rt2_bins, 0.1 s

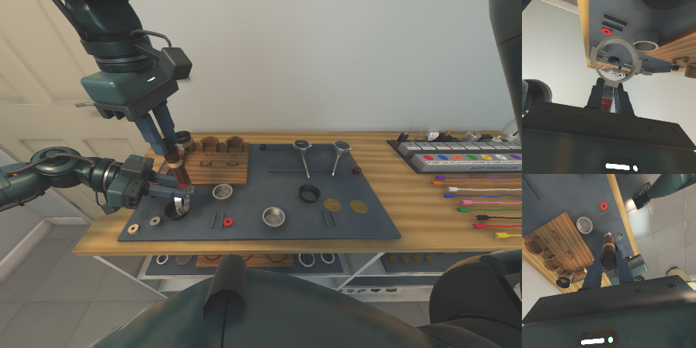R 397 122 279, 3 1 -100, -94 33 -3, 25. L 400 132 149, 0 -90 -43, 100 0 1, 20. Base. Camera 111 -11 457, 71 -10 -70, -14 -99 0

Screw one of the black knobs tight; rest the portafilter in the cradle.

0 128 127 128 128 128 131 162 128 128 128 128 128 128 255 128 128 128
